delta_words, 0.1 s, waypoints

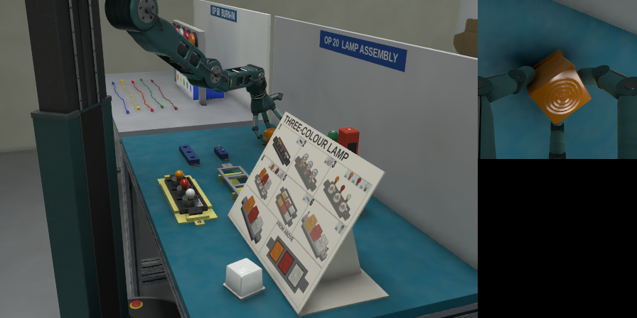R 127 571 1800, 34 93 -16, 4 -19 -98, 56, tips 0 -38 152, 30 17 151, -32 18 152. Base. Camera 608, 0 35 94, 100 -1 0

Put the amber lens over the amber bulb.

R up 13 near 1 tipaway 0 close 15t500522493i475486490m528484487 B499500500
